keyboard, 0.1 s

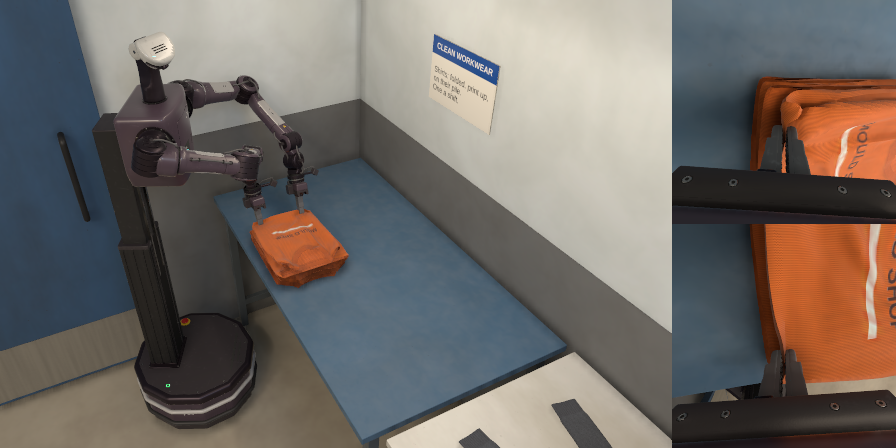R -321 1346 1893, 12 99 -12, 44 -16 -88, 3. L -161 1348 1969, 11 94 -33, 42 -34 -84, 4. Base. Camera 2237, -1 58 81, 100 1 0

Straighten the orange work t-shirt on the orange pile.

R> a1 w1 x3 L> a1 w2 x1
